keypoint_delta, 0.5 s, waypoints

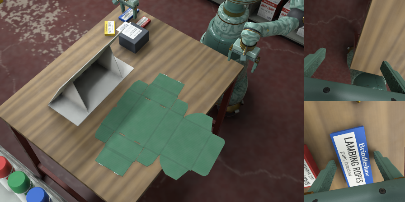R -120 1442 1538, 0 100 2, -80 -1 61, 76. L 420 1308 1067, 0 100 0, -83 0 56, 110. Base. Camera 1459, 0 84 55, 100 -1 0

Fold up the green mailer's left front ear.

R520402474505500510492501491 L500500500 B500500500
